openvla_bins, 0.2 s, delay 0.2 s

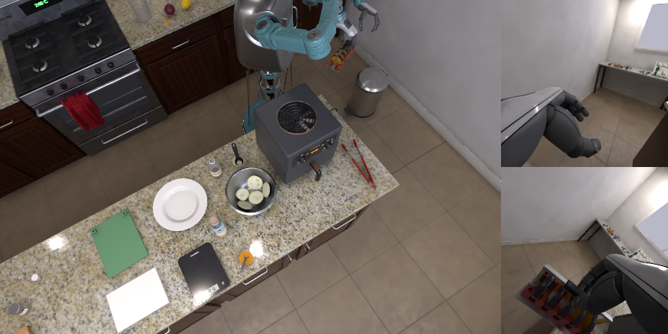R 460 -592 1476, 7 43 90, 78 53 -32, 9, tips 14 35 124, 20 58 125, 4 59 126. L 639 -753 1667, -7 96 28, -98 -12 14, 46, tips 15 -16 124, 21 -77 125, 4 -78 125. Base. Camera 1418, -8 -43 -90

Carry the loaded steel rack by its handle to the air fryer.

128 128 128 128 128 128 0 128 128 128 128 128 128 128 128 128 128 128 128 128 128 128 122 128 128 128 128 128 128 128 128 128 131 130 127
